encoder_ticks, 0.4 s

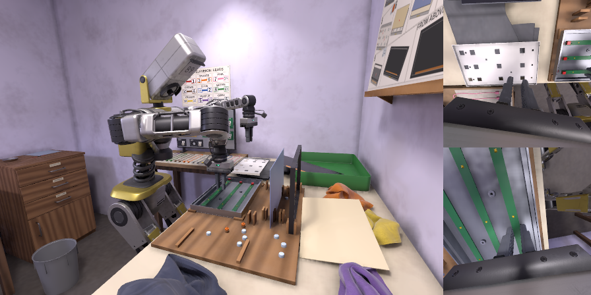R joints 94 -1 -110 108 -92 69 25, 278 66 39, 0 0 -100, -99 11 0, 15. L joints 130 78 -119 115 101 -96 15, 359 360 203, 0 0 -100, -36 -93 0, 18. Torso joints 361. Base. Camera 550 -805 401, -28 94 -20, 96 28 -4
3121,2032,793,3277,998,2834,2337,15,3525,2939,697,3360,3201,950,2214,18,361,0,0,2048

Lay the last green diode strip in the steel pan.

3119,2030,791,3275,995,2833,2337,0,3525,2939,697,3360,3201,950,2214,18,361,0,0,2048
